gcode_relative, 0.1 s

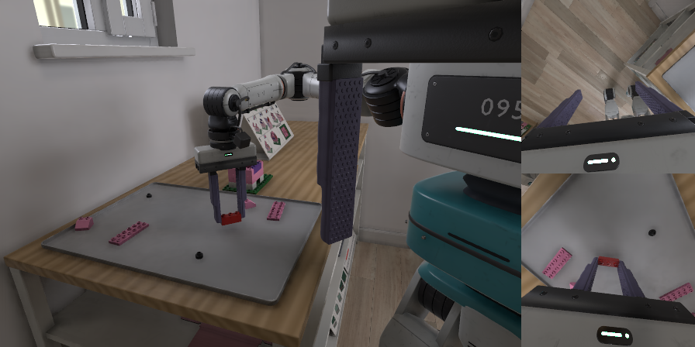R 328 -435 43, 0 0 -100, 99 -11 0, 46. L 428 104 263, 0 0 -100, 0 -100 0, 128. Base. Camera 582 201 386, -44 -83 -34, -88 48 -3

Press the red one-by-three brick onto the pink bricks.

T1 G91 G1 X-12.3 Y-17.2 Z7.3 A0.0 B0.0 C-2.7 S36.5
